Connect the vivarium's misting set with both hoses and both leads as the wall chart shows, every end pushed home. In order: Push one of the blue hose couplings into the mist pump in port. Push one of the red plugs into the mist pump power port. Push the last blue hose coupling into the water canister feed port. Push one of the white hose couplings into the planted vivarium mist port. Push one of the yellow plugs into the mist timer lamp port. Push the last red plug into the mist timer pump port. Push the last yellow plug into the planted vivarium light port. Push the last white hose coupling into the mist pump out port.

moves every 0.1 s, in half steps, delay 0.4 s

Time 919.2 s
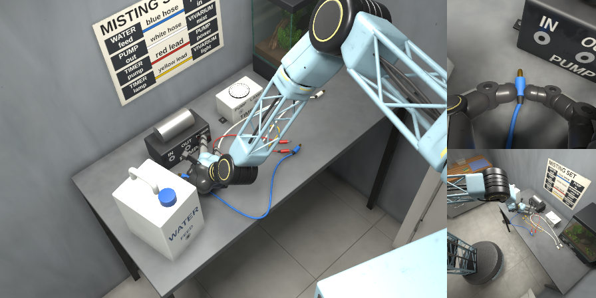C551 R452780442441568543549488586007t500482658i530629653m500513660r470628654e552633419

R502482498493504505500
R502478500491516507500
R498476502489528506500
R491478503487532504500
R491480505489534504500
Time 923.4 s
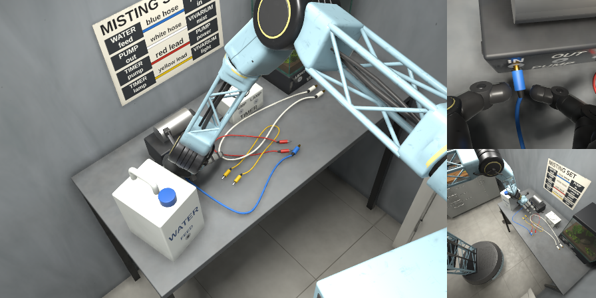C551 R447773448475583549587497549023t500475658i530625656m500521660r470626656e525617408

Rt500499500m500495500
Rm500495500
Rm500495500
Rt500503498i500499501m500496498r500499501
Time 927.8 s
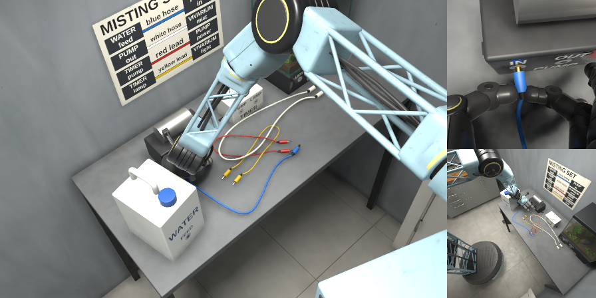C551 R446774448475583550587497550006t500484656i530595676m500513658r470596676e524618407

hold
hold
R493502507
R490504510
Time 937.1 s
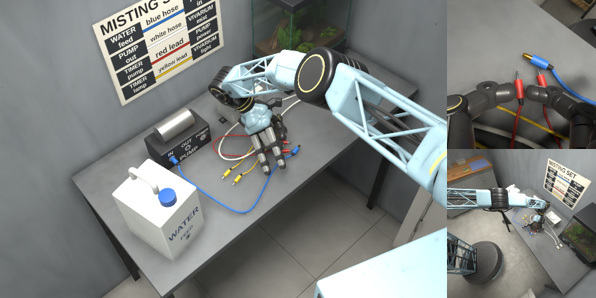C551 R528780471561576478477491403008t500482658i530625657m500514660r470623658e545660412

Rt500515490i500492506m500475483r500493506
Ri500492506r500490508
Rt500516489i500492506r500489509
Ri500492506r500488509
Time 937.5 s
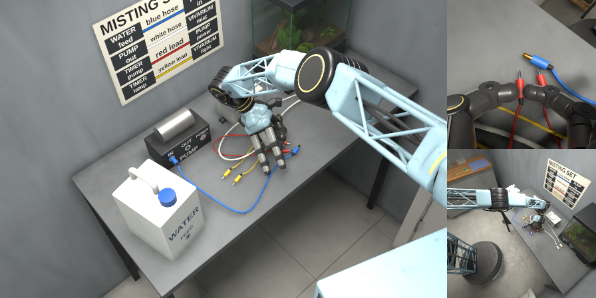C551 R528780471561576478477491403004t500484659i530623658m500511661r470623659e545660412

Ri500492505
R502502500i500492505
R499480496507498497500i500492505r500492506
R492458488507492497500i500492505
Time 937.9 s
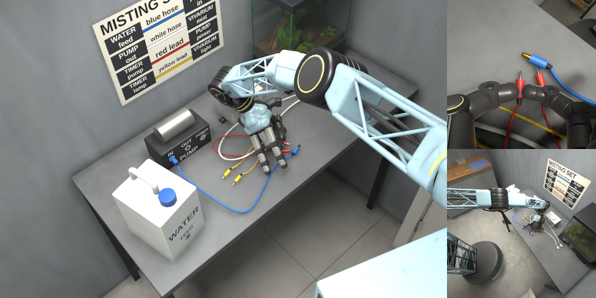C551 R528780471561576478477490403004t500484659i530615664m500511661r470620661e545660412

R485450479504478499500i500492505m500475483r500492506
R479456468502464500500t500515490i500493504m500477485r500492505
R474460463500456498500t500514491i500495502m500479487r500492505
R468464460498450498500t500515490m500478485r500496502
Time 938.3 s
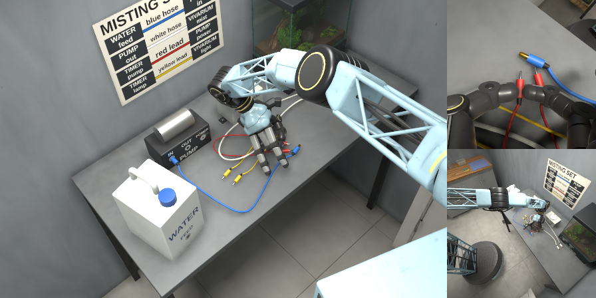C551 R528777470561576479478491403004t500484659i530605671m500511661r470614666e547653415

R465468457498444500500t500514491i500498501m500479487r500495503
R465472457500440500500t500515490i500498501m500478485r500495503
R464478459500440500500t500516489m500476483
R462484461498440500500t500517489m500475483r500498501
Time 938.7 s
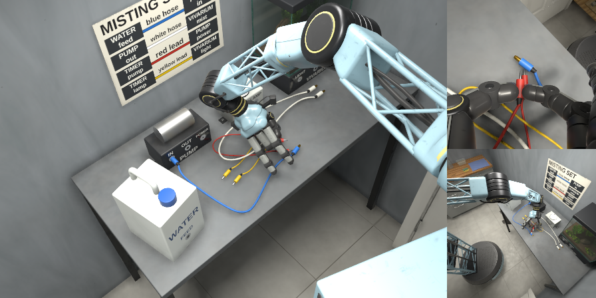C551 R524769465565576495501493400004t500484660i530597676m500511661r470606671e548637418

R463488465498442500500
R465492470498440500500
R464494473500440500500
R461496477500440500500r500499500
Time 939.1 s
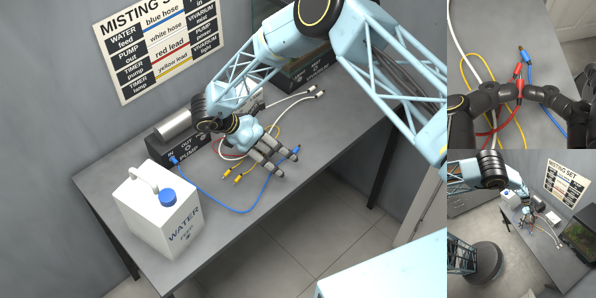C551 R516763456560576524544493411004t500484660i530595676m500511661r470601674e543619416

R463500479500440500500
R464502484500440500500
R464506488500440500500r500497501
R462506496500440502500e510488502
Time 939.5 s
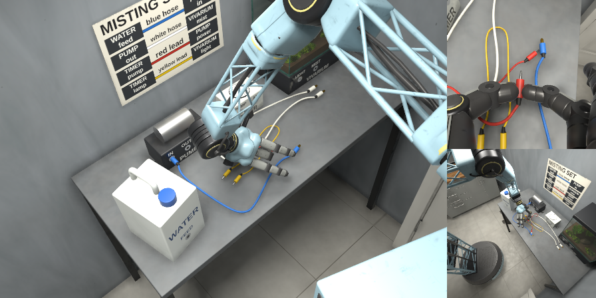C551 R508761450544576548579492439003t500484660i530594677m500510661r470600674e537609413

R463510502500440502500r500496502
R464512508500438500500
R461514516500438500500
R457516525500440502500
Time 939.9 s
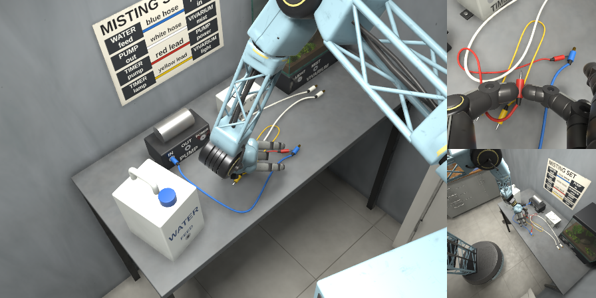C551 R499761447519576562598491481003t500484660i530594677m500510661r470599675e534603410

R453520539500442502500
R445524558500450502500
R441524569500462502500
R448516566500480502500
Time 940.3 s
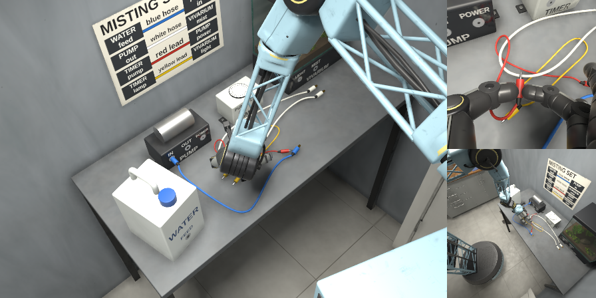C551 R490764448490576564596491526003t500484660i530594677m500510661r470595676e537603412

R463508550
R481502529500500502500
Rm500476484
Rt500515489m500478486r500499500
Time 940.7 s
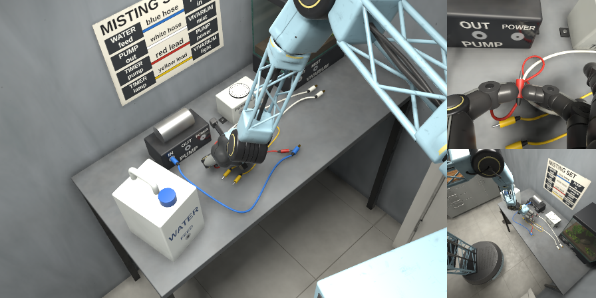C551 R477769458468576556580491559003t500484660i530594677m500510661r470595677e542608415

Rt500512492i500498501m500484490r500498500
Rt500509494m500488493r500498501
R497500504i500499500r500499500
R488498512r500501500
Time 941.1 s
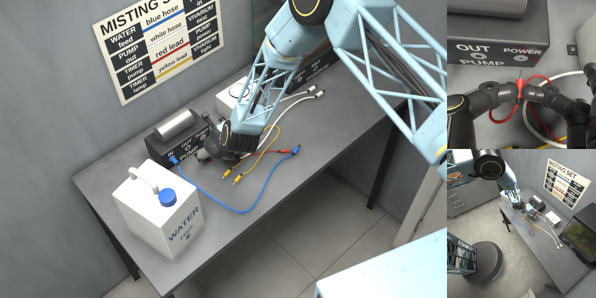C551 R472770465466576555579492561003t500484660i530594677m500510661r470595677e541611415

R483498517i500501499
R485498514
R490498510500502500500
R492498509
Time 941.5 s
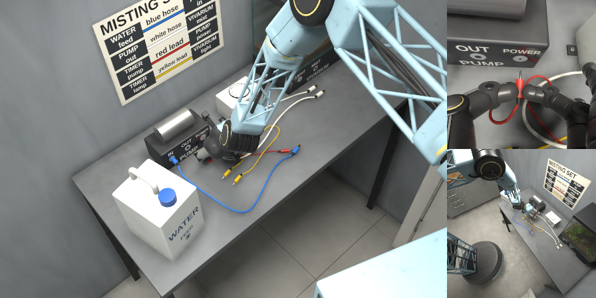C551 R472770465466576555579492561004t500484660i530593677m500511661r470593677e540611414

R495500507
R494500509i500501500m500487493
R495500507r500501499
R495498505t500511493m500485491
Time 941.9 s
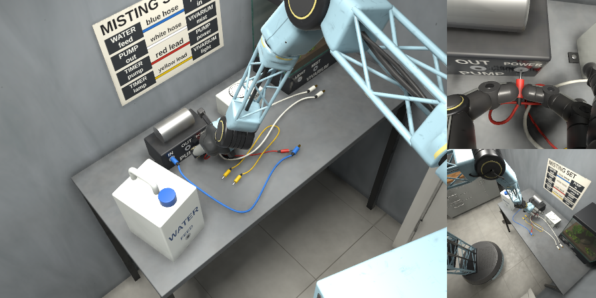C551 R469770468466576555579492561004t500484660i530593677m500511661r470594677e538612414

Rt500512492m500482489
Rt500514491m500480487
Rt500515490m500478485
Rt500510494m500485491
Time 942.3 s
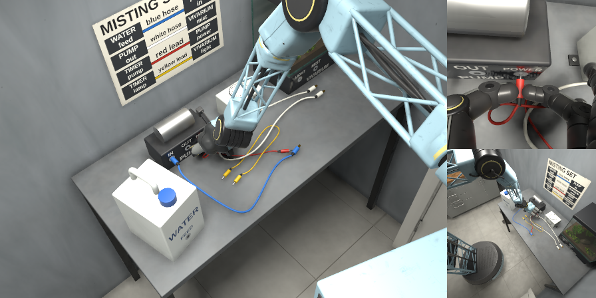C551 R468770469466576555579492560004t500484659i530595676m500511661r470594677e537612413

Rt500502498m500496498
Rt500499500m500501500
hold
R502502500502500502500t500498500m500501500
R509506495509496508500m500502500
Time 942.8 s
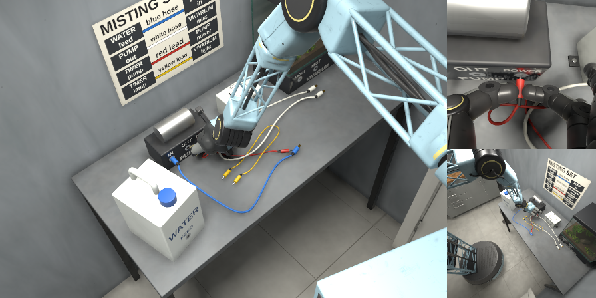C551 R468770469466576555579492560004t500484659i530595676m500511661r470595676e537612413

R513510494516494513500t500496500i500506497m500505500r500505498
R513512494517494517500t500494499i500516491m500507499r500515492
R510512492516494515500i500520488r500517491
R507506495508496510500i500516490r500516490
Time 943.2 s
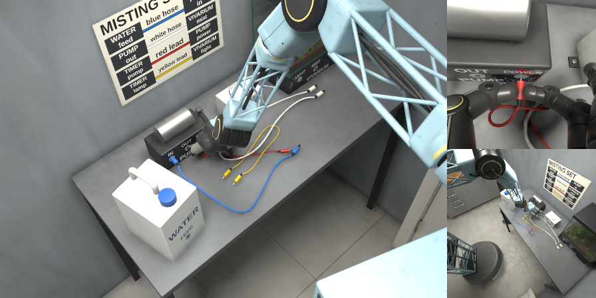C551 R467770470466576555579492560005t500483659i530595676m500512661r470595676e538613414

R502500500503498505500t500499499i500514490r500515489
Rt500502500i500511492r500513490
Rt500502500i500508493
Rt500504500i500505496m500497500r500505496
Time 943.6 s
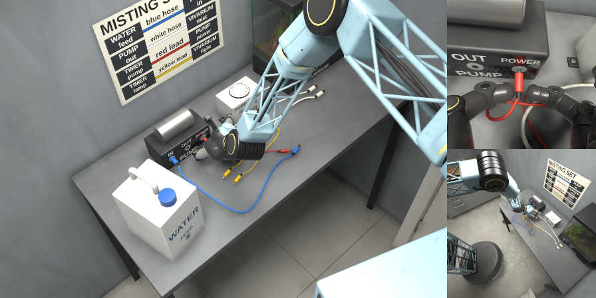C551 R470772468456565562577493563017t500478658i530610668m500518660r470609669e550622419

Rt500505500m500495500
Rt500505500m500495500
Rt500504500m500495500
Rt500498500m500495500
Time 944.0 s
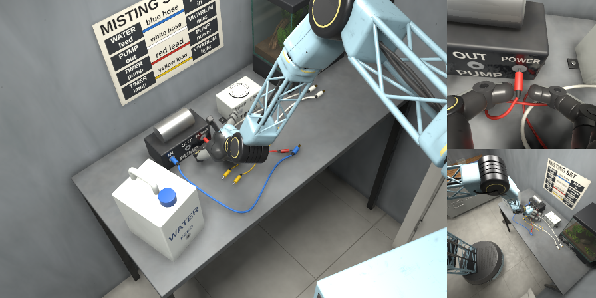C551 R470772468455564562577493563017t500478658i530623658m500519660r470623659e551623419

Rm500495500
Rt500503498i500499501m500494497r500499501
Rt500510494i500496503m500488491r500494505
Rt500516491i500492507m500481486r500493506
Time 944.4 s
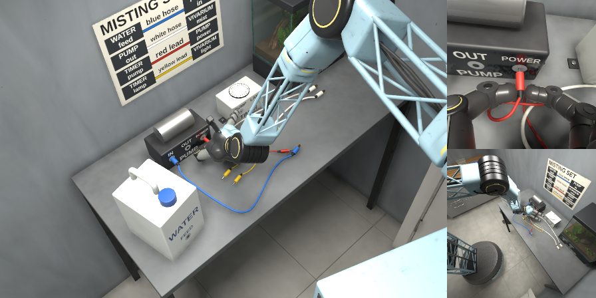C551 R470772468455564562577493563008t500483658i530625657m500514661r470624657e551623419

Rt500514492i500492507m500482488r500492506
Rt500515492i500492506m500480488r500492506
R500500500t500516491i500492506m500479487r500492506
Ri500492505r500492505
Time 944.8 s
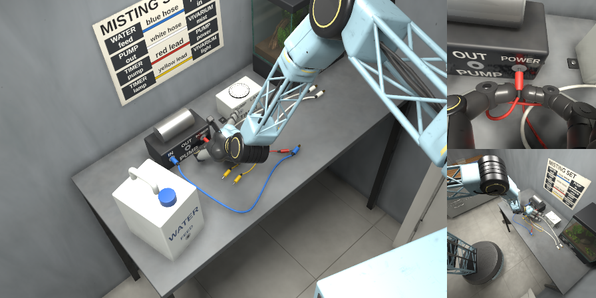C551 R470772468455564562577493563005t500482658i530623658m500510659r470623658e551623419

Ri500492505m500479486r500492505
Ri500493505r500492505
Ri500492505r500492505
Ri500495503r500492505
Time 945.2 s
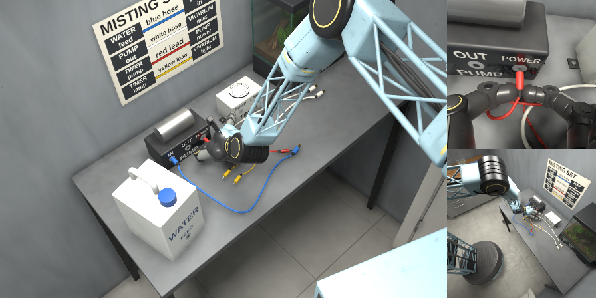C551 R470772468455564562577493563004t500483658i530612667m500511660r470612667e551623419

Ri500500499r500494503
Ri500500499
Ri500498501
Ri500494503r500498501
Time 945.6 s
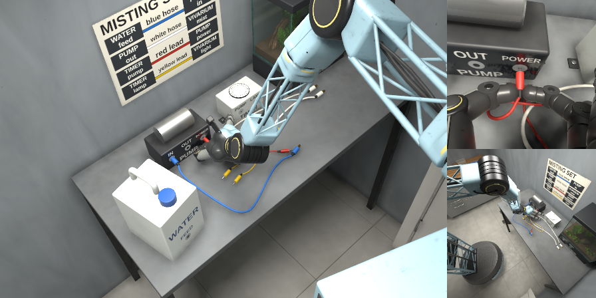C551 R470772468455564562577493563004t500483658i530603673m500511660r470602673e551623419

R500500502
R497500506
R492500509i500497501r500498500
R490500512
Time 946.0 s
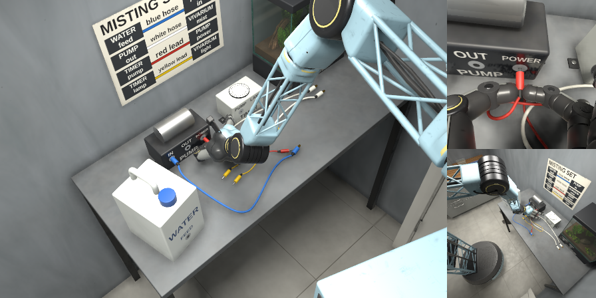C551 R470772468455564562577493563004t500483658i530602673m500511660r470598675e551623419

R487500516
R484500520
R484500522
hold
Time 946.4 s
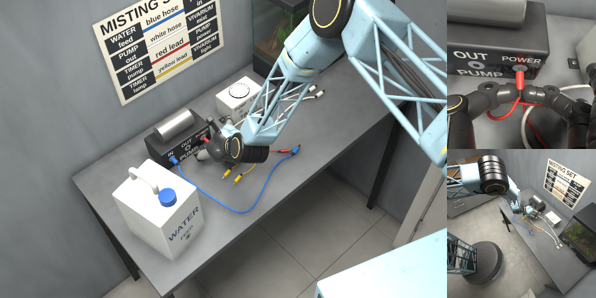C551 R470772468455564562577493563004t500484658i530597675m500511660r470596676e551623419

hold
R494498513
R496498510
R499498504
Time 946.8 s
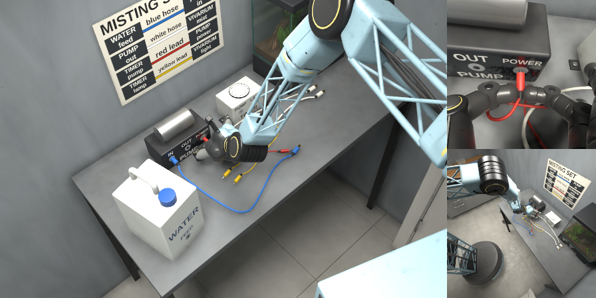C551 R469772469455564562577493563005t500484657i530595676m500512659r470595676e550623419

R502496500
hold
hold
R497500506
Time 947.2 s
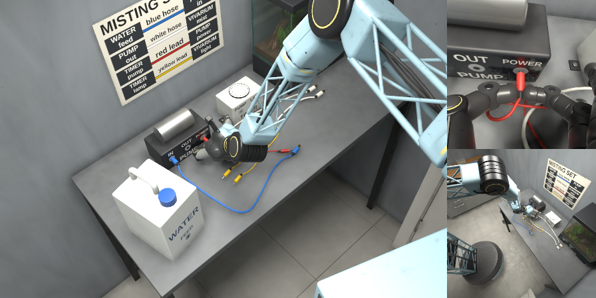C551 R469772469455564562577493563005t500484657i530595676m500512659r470595676e550623419

R492500509
R490500512
R487500516
R487500518
